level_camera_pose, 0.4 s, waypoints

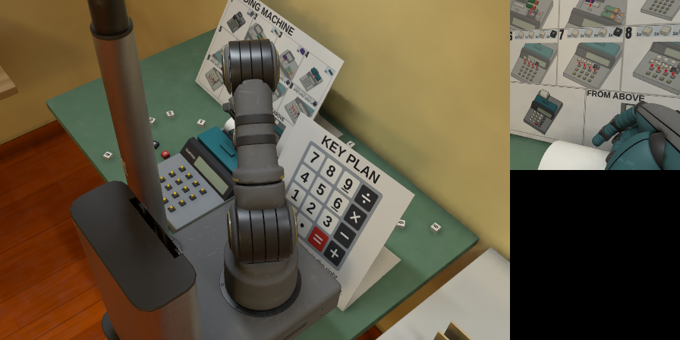R -22 1022 1047, -53 67 53, 79 17 58, 38, tips 12 5 105, 12 73 105, 5 37 60. Base. Camera 1101, 1 75 66, 100 -1 0
R494756512447567553579517558038t500500500i500500500m500500500 B500500500

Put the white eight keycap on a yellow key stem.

R495747521446575539571515569038m500499502
